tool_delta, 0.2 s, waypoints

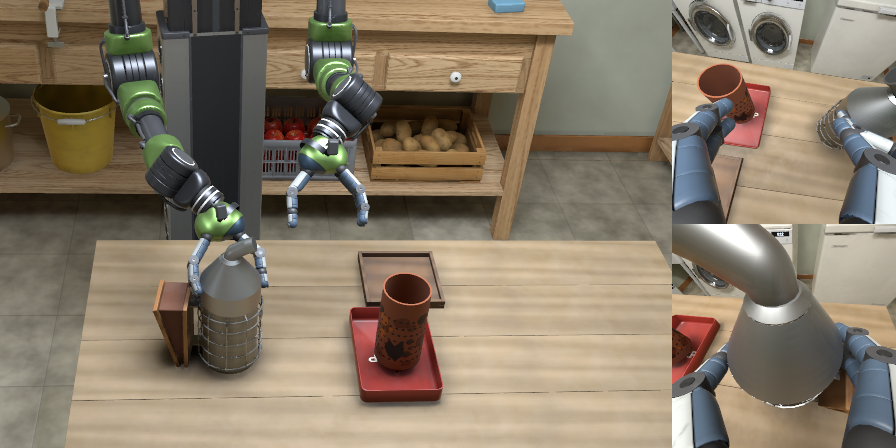R -100 1167 1314, 24 55 -80, -96 -1 -29, 101, tips 0 -59 146, 12 59 147, -12 59 147. L 67 1078 1406, 13 64 -75, -99 0 -16, 109, tips 0 64 145, 12 -62 147, -12 -63 147. Base. Camera 2220, 5 61 79, 100 -8 0

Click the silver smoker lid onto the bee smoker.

R503500498500500500485t500527501i500474501m500473501 L500500499500500500501t500501500i500500500m500500500 B500500500
